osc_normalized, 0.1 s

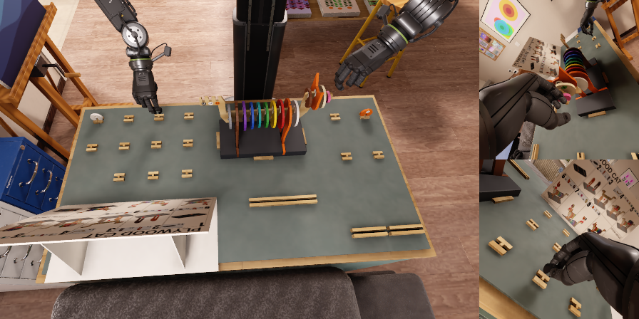R 424 -332 68, 11 2 -99, 98 15 11, 1, tips 13 33 104, 20 46 105, 6 47 105, -8 34 52, -18 34 47. L 456 192 228, 8 -9 -99, -46 88 -12, 15, tips 13 -26 104, 20 -53 106, 5 -53 105, -9 -34 55, -18 -33 50. Base. Camera 931 -64 710, -46 0 -89, -3 100 1

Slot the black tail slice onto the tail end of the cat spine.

[0.017, 0.031, 0.090, -0.004, 0.014, 0.096, 1.00, 0.000, 0.000, 0.000, 0.000, 0.000, 0.000, 0.000, 0.000, 0.000, 0.000, 0.000, 0.000, 0.000, 0.000, 0.000, -0.024, 0.054, -0.060, -0.005, 0.012, 0.111, 0.61, 0.000, 0.000, 0.000, 0.000, 0.000, 0.000, 0.000, 0.000, 0.000, 0.000, 0.000, 0.000, 0.000, 0.000, 0.000, 0.000, 0.000, 0.000]
